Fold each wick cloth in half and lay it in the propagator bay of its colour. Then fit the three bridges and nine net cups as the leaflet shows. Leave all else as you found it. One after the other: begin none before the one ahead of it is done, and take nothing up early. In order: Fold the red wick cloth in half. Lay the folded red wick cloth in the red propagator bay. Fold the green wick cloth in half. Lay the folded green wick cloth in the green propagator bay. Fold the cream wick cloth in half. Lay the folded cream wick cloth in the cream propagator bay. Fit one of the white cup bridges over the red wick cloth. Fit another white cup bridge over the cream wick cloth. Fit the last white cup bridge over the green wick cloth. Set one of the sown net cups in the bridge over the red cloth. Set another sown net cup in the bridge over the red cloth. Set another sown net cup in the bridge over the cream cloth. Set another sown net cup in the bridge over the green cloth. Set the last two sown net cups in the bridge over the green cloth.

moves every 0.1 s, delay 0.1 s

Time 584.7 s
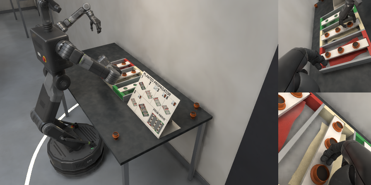C536 R449774685500600500584500554052t515513624i524580625m506580625r490540566l478539560e453718596 L399708780500600499422500562072t515497624i524410626m506410625r490460566l479461560e326694762

R500471497
R502468492499501500500
R504474479499505501500
R507485464500510501500e504489474
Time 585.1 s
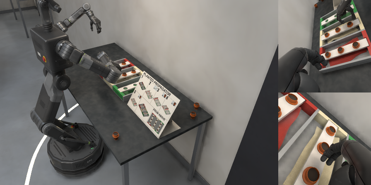C536 R449764683500600500585500553052t515513624i524580625m506580625r490540566l478539560e455716595 L399708780500600499422500562072t515497624i524410626m506410625r490460566l479461560e326694762

R509493454500513500500
R510496450500514500500
R509497449500513500500
R509497449500513500500
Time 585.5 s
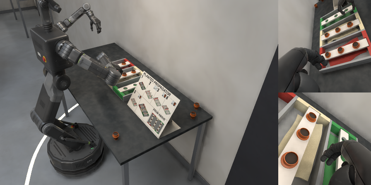C536 R452761665500600500593500538052t515513624i524580625m506581625r490540566l478539560e455712583 L399708780500600499422500562072t515497624i524410626m506410625r490460566l479461560e326694762

R509497450499513500500
R509497450499513500500e494479462
R507498451500513500500e493476462
R506498451500513500500
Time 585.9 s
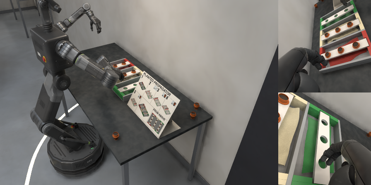C536 R456760646500600500598500521052t515513624i524580625m506581625r490540566l478539560e453705566 L399708780500600499422500562072t515497624i524410626m506410625r490460566l479461560e326694762

R505498450499512500500
R505498449499511500500
R504499450500510500500
R503499449500510500500
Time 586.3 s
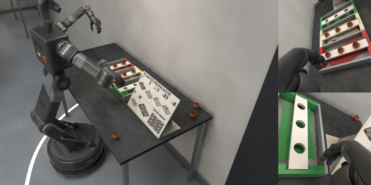C536 R458760626500600500600500505052t515513624i524580625m506581625r490540566l478539560e448694551 L400708780499600499422500562072t515497624i524410626m506410625r490460566l479461560e326694762

R501499450500510500500
R501500450500511500500
R501500450500511500500
R502500449499511500500
